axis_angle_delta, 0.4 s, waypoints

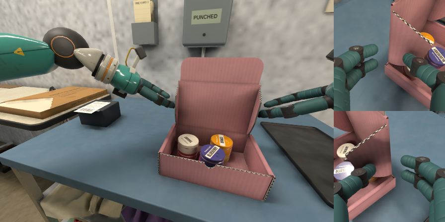R 525 -128 148, 48 69 -54, 81 -58 -2, 34, tips 0 -27 146, 12 24 146, -12 24 146. L 525 122 148, 50 -68 -54, -81 -59 0, 34, tips 0 28 146, 12 -24 147, -12 -24 147. Base. Head 16 23. Camera 196 25 266, 88 25 -40, 27 -96 0

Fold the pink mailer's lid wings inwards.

right position: 0.8 0.5 0.1; rotation: 0.13 -0.15 0.98 11.1; gripper: 3.4; thumb: 0.0 0.1 0.1; index: 0.0 0.0 0.0; middle: 0.0 0.0 0.0
left position: 0.4 -0.8 0.0; rotation: -0.14 -0.04 -0.99 11.5; gripper: 3.4; thumb: 0.0 0.0 0.1; index: 0.0 -0.1 0.0; middle: 0.0 -0.1 0.0
base: 0.0 0.0 0.0
